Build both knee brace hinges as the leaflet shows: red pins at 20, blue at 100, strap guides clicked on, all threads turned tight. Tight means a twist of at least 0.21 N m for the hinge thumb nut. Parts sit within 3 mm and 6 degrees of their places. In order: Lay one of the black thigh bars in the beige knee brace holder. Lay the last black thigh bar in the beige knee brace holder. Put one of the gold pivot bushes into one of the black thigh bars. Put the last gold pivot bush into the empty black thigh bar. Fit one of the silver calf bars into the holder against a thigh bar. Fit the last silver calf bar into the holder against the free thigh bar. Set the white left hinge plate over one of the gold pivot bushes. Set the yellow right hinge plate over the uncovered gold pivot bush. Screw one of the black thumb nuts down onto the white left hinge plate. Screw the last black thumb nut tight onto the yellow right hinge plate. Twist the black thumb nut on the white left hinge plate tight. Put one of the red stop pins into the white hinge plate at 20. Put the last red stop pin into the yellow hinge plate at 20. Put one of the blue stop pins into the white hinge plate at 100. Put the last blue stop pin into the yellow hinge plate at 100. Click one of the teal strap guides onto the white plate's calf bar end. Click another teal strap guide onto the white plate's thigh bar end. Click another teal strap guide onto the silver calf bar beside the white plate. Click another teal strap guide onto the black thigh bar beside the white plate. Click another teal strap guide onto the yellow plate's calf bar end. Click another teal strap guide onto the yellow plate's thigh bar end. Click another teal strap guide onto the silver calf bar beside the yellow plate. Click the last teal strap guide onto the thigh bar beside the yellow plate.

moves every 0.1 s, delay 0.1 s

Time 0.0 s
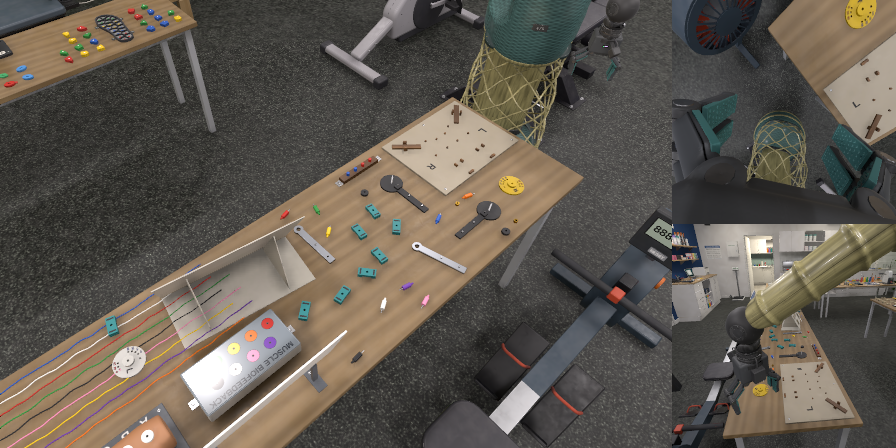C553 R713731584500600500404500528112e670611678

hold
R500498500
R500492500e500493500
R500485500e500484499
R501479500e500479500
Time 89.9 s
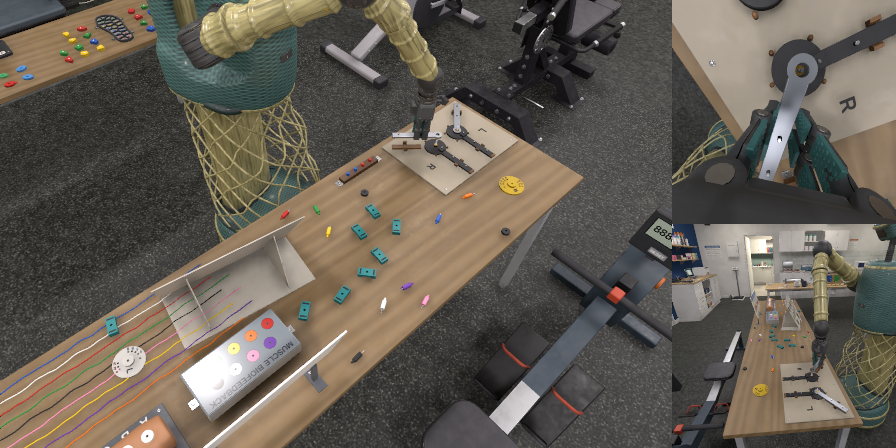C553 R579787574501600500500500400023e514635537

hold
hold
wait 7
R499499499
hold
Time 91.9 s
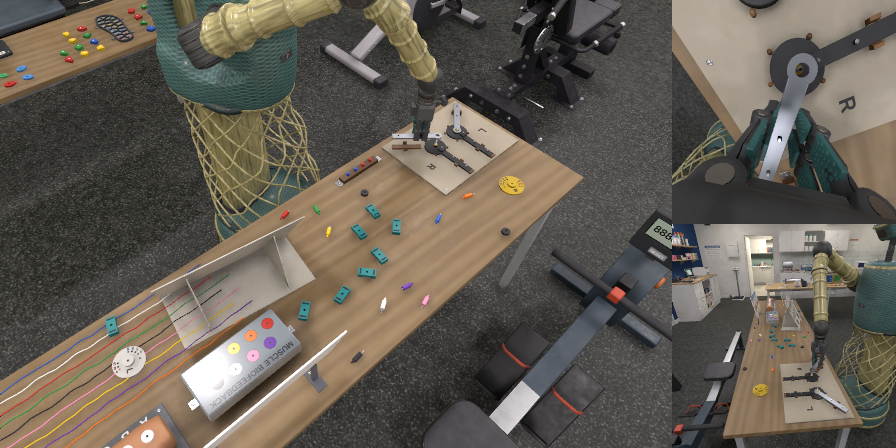C553 R579787573501600500501500400023e514635537

R502510500500500503500
R501508500500500505500
R502503500500500507500
R502500500500500509500
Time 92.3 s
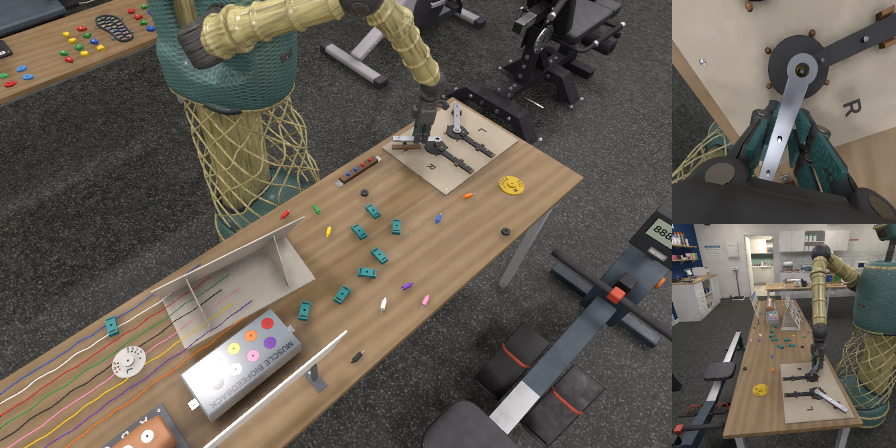C553 R580791573496600500501500400023e516640536

R503499500500500509500
R503500501500500509500
R503499501499500509500
R502499500499500507500
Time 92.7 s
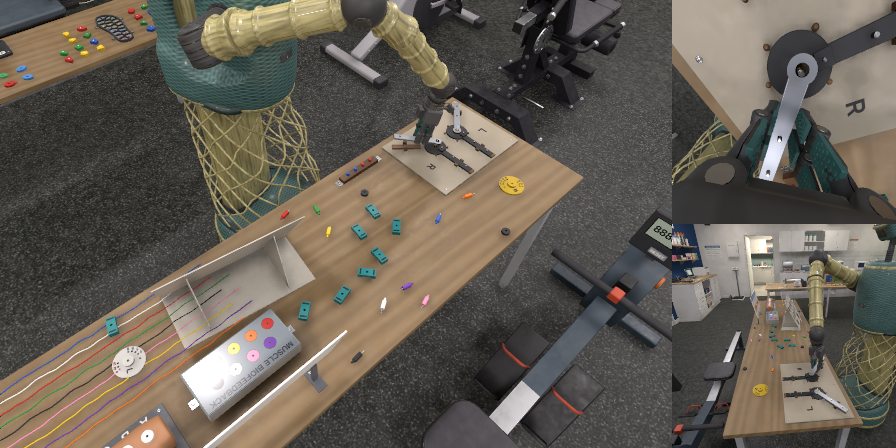C553 R581791573483598500501500400023e518647533

R501499500500500504500
hold
hold
hold
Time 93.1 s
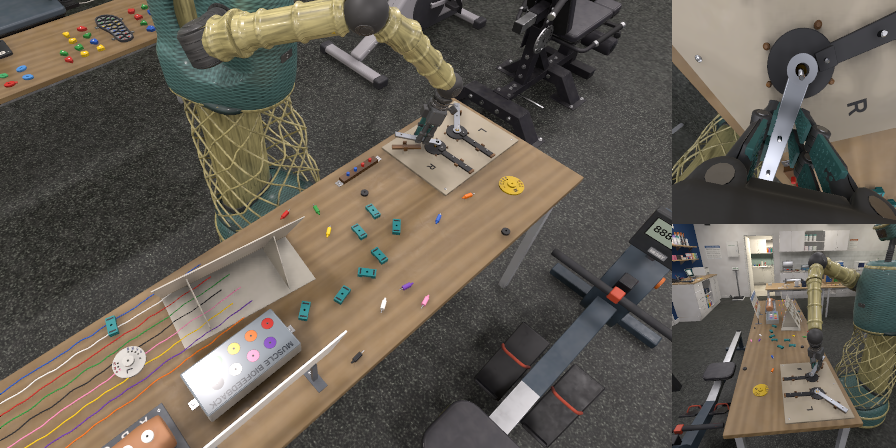C553 R582791573476597500501500400023e520651534

R500500500
hold
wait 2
R500501500
R499503500499500500500
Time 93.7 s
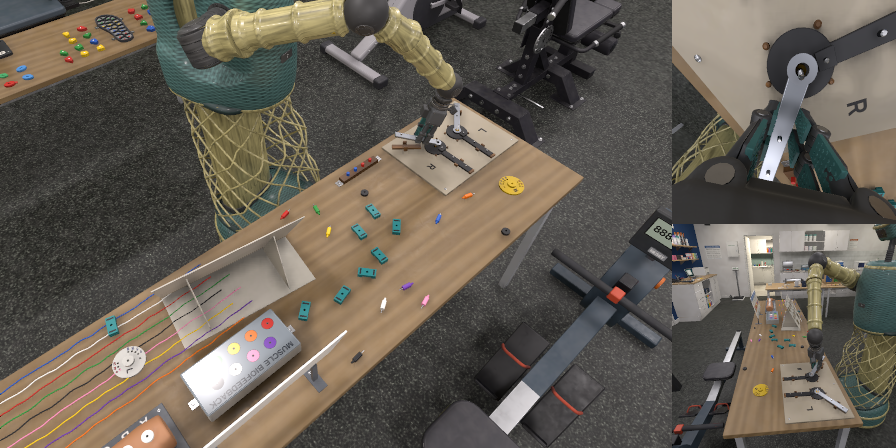C553 R582791573476597500501500400023e520651534

R499504500
hold
R499501500e500503496
Re500502496
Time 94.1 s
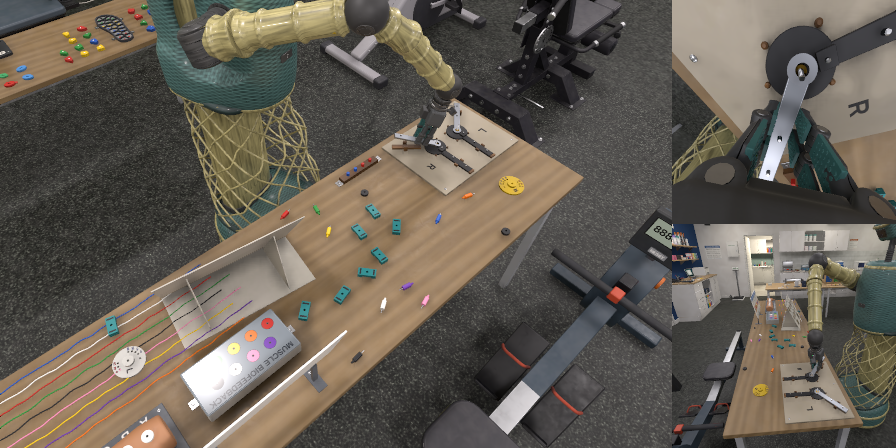C553 R582793573476597499501499400023e520651534

R498501500500500499500
R497502500500500496500
R496504500500500492500
R497505500500500490500
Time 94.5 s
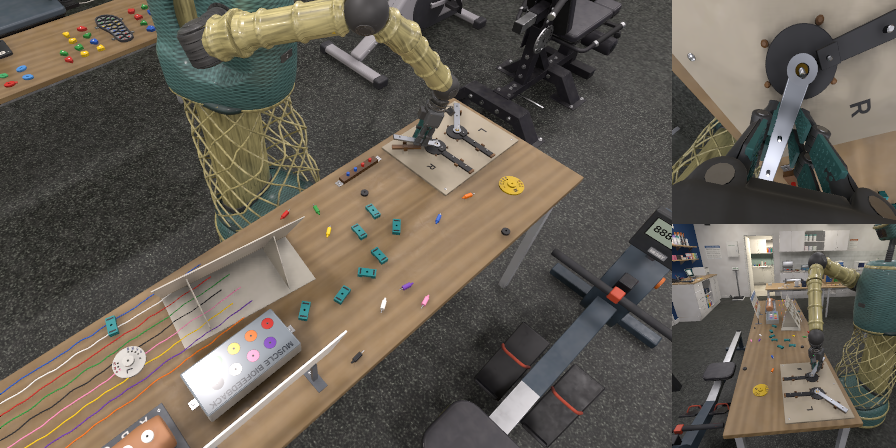C553 R581794573480598499501499400023e520651533

R497506500500500491500
R499506500500500493500
R499506500501499494500
R500505501501499494500
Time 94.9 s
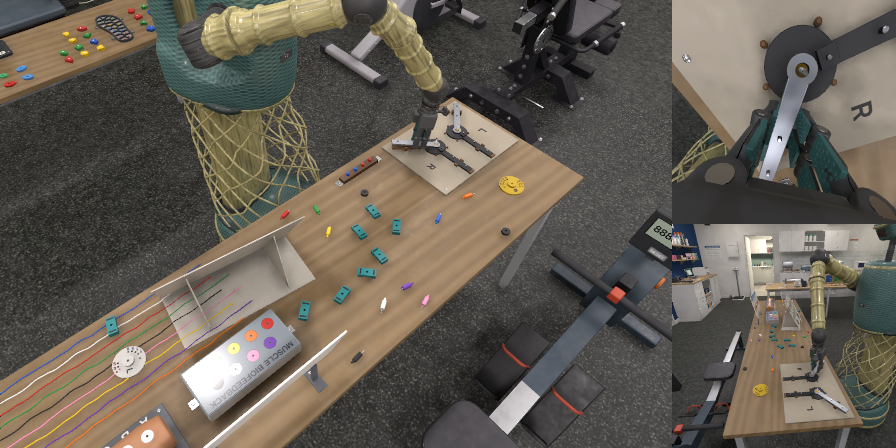C553 R580797573493600499501499400023e519646536

R499504501500500495500
R499503500499500496500
R499502500
hold
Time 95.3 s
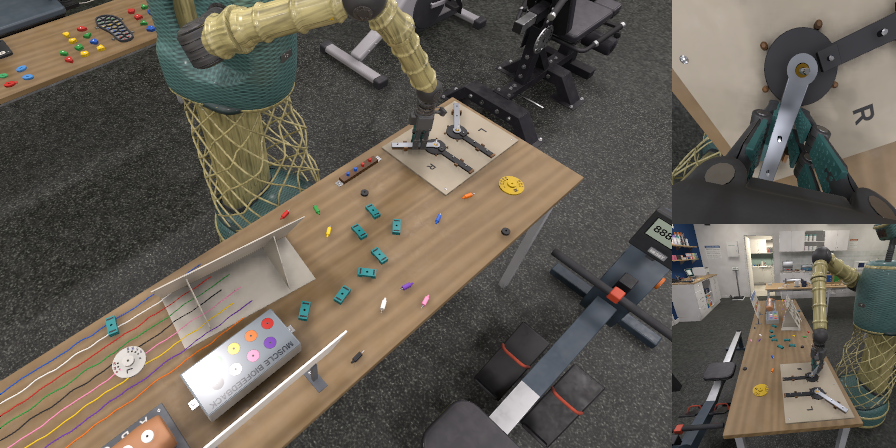C553 R580798573500600499501499400023e518643539

hold
R500501500500500501516
hold
hold
